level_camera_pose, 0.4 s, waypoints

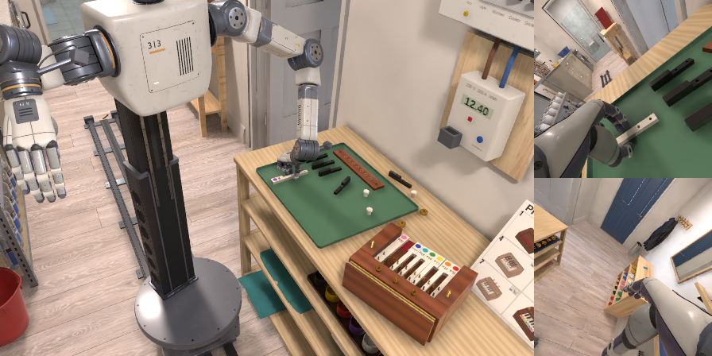R -372 479 627, 0 100 0, 38 0 -93, 96, tips 15 -12 123, 21 106 124, 4 106 125, -13 107 122, -28 104 102. L 100 1036 1353, -2 100 4, 45 4 -89, 25, tips 15 -27 124, 24 -67 125, 7 -67 125, -10 -40 66, -21 -39 60. Base. Camera 1056, 0 61 79, 100 0 0
R407620407500600500538500407096t500500500i500500500m500500500r500500500l500500500 L525759588498600504545504411025t500500500i500500500m500500500r500500500l500500500 B500500500

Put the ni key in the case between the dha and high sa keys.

L525759588498600504545505411014t500495500i500507500m500507500l499500500
